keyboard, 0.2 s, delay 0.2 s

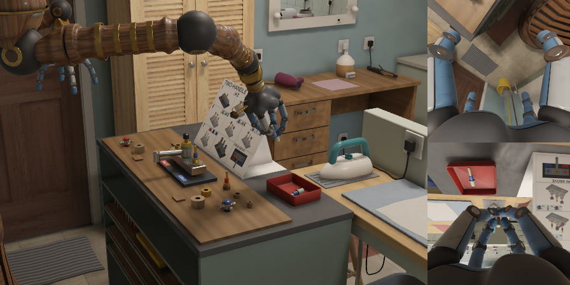R 200 678 1931, 36 91 21, 21 -30 93, 9, tips 0 -14 178, 13 0 179, 0 14 178, -15 0 179. L -577 601 2293, 0 100 0, 43 0 -90, 195, tips 0 110 179, 110 0 179, 0 -110 179, -110 0 179. Base. Camera 884, 0 35 94, 100 1 0

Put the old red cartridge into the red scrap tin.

R> d21 f35 s11 i1 l1 x9
